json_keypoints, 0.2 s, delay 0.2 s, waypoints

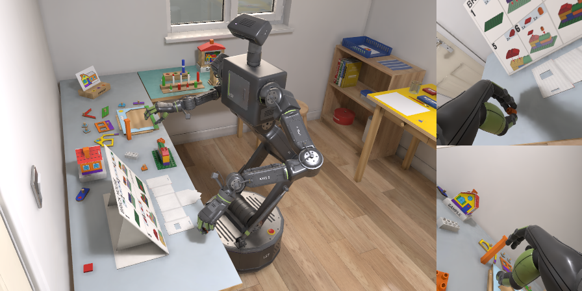R 378 -381 111, 64 -30 -71, 73 -6 68, 55, tips 15 12 124, 24 81 125, 6 81 125, -10 40 66, -22 39 60. L 505 396 52, 7 2 -100, -100 -6 -7, 7, tips 16 -35 123, 24 -56 125, 7 -58 124, -10 -43 56, -22 -42 51. Base. Camera 1033 1226 1109, -47 -68 -56, -84 54 3
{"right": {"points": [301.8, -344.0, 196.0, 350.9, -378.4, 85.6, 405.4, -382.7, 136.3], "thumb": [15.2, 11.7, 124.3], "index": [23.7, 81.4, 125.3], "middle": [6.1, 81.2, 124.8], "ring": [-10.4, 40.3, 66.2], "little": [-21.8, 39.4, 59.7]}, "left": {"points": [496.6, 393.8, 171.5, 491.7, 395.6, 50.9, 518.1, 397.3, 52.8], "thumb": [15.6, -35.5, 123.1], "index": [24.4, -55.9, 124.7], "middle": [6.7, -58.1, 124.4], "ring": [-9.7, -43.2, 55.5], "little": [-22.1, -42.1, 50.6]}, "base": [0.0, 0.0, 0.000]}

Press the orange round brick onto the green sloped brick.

{"right": {"points": [301.9, -344.4, 196.2, 350.3, -378.8, 85.4, 405.3, -383.3, 136.3], "thumb": [15.3, 11.8, 124.3], "index": [23.6, 81.5, 125.3], "ring": [-10.5, 40.3, 65.4], "little": [-21.5, 39.4, 59.7]}, "left": {"points": [454.2, 301.2, 195.8, 481.7, 307.6, 78.8, 500.7, 307.9, 85.0], "thumb": [18.1, -56.0, 114.6], "index": [21.4, -45.4, 120.2], "middle": [5.7, -47.6, 118.9], "ring": [-9.8, -43.5, 55.4], "little": [-21.7, -42.1, 50.5]}, "base": [0.0, 0.1, 0.000]}
